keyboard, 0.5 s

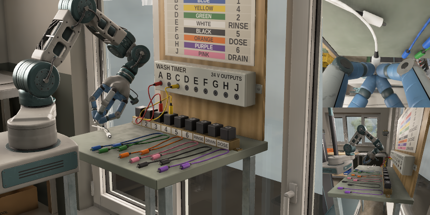R -221 440 1750, -52 71 -48, 13 -48 -87, 6, tips 0 -16 156, 13 0 156, 0 8 154, -8 0 153. Base. Camera 523, -1 23 97, 100 2 0

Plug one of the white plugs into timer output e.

> a2 k1 e1 x6 thumb 0 -13 10 index 19 0 18 middle 0 18 17 ring -19 0 17
